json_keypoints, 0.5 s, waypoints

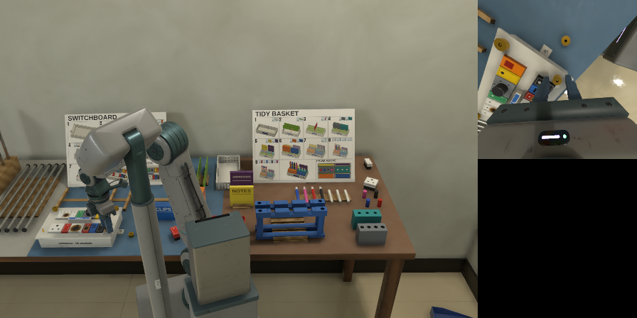R 348 278 73, 0 0 -100, -92 -38 0, 32. Base. Camera -884 161 1064, 81 -24 -54, -30 -95 -2
{"arm": {"points": [348.0, 278.0, 193.0, 371.7, 287.4, 72.9, 324.1, 267.6, 73.1]}, "base": [0.0, 0.0, 0.000]}

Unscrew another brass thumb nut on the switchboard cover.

{"arm": {"points": [347.7, 277.5, 193.0, 355.8, 283.9, 73.1, 340.5, 271.1, 73.0]}}
